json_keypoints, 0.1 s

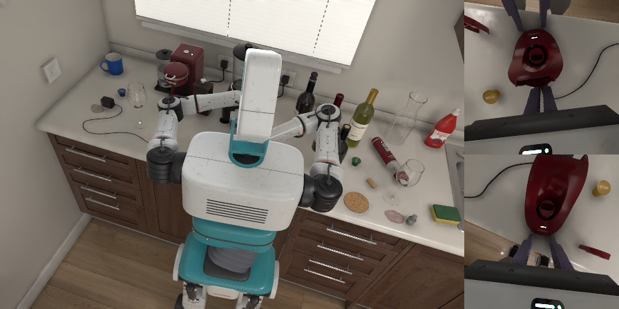R 294 2 18, 29 -1 -96, 15 -99 5, 44. L 447 24 29, -8 -1 -100, -13 99 0, 8. Base. Camera -598 -1 1114, 67 4 -74, 15 -98 8
{"right": {"points": [258.8, 2.6, 132.9, 288.9, 33.4, 16.4, 298.8, -29.7, 19.8]}, "left": {"points": [456.2, 25.5, 148.4, 444.8, 37.8, 28.8, 448.4, 10.2, 28.8]}, "base": [0.0, 0.0, 0.000]}

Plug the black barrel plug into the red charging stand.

{"right": {"points": [258.9, 2.6, 132.8, 288.9, 33.4, 16.3, 298.8, -29.7, 19.7]}, "left": {"points": [456.9, 25.5, 147.2, 443.7, 46.7, 27.6, 449.7, 1.3, 27.7]}}
